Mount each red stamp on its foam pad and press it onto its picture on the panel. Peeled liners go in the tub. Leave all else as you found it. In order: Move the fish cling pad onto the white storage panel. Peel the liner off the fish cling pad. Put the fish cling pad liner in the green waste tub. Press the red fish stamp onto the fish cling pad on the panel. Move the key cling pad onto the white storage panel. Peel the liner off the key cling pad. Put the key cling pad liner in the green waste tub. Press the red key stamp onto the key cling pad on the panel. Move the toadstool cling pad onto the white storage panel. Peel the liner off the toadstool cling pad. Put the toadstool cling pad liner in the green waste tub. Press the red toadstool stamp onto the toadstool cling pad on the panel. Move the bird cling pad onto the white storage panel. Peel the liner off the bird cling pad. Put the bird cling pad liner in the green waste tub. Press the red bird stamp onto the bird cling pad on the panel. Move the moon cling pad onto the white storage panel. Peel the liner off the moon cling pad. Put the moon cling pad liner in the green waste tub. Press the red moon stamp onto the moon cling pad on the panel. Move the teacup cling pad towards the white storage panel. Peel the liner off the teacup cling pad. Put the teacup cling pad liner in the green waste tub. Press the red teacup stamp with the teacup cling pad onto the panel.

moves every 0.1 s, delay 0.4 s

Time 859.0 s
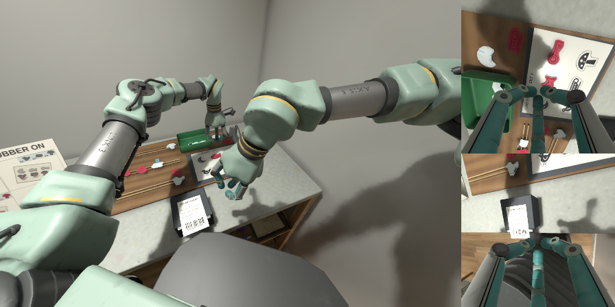C543 R497588311469595508592533477012t500485647i512507647m488507647e584522296 L480614399501600500590500457008t500513646i510494645m491494645e444543339

L428500503499456501500
L431502503500460501500
L439505502500468500500
L448506502500475500500
L460506501500483500500
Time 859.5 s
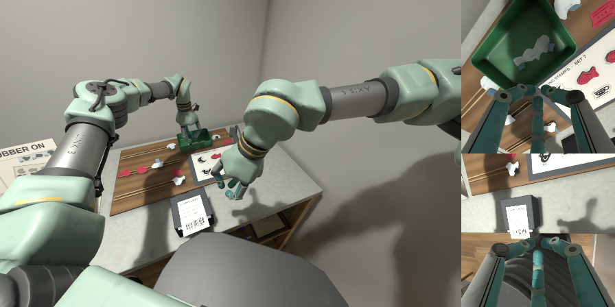C543 R497588311469595508592532477012t500485647i512507647m488507647e584522296 L449614401501600500598499522011t500514647i511493646m488493647e424543336

L471505500500488501500
L484502499
hold
L498499498
hold
